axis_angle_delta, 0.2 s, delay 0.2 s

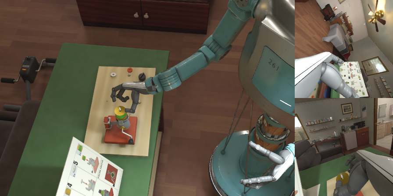R 535 -366 999, 80 9 -59, 12 -99 0, 35, tips 16 12 110, 15 81 111, 6 44 74. L 379 115 1091, 63 -76 17, -76 -54 37, 96, tips 15 12 123, 21 -106 124, 4 -106 125. Camera 854 301 2159, -31 -45 -84, -78 63 -6

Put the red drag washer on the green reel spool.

right position: -4.8 -5.5 -1.1; rotation: -0.19 0.86 0.47 14.1; gripper: 3.5; thumb: 0.0 0.0 0.0; index: 0.0 0.0 0.0; middle: 0.0 0.0 -0.1
left position: 0.0 0.0 0.0; rotation: 0.22 0.00 0.97 0.1
